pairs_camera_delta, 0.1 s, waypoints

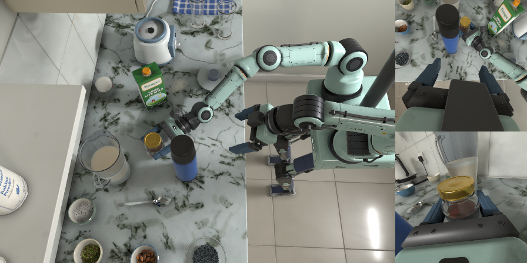R -166 57 1112, -82 56 -12, -56 -75 35, 72. L 113 4 882, -61 21 76, 20 -89 41, 94. Camera 1092, -2 -41 -91

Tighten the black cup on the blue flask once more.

R: position x=+0 y=+0 z=-2 grip=-9 | L: position x=+0 y=+1 z=-1 rotation rx=+0.7 ry=-0.7 rz=-0.8
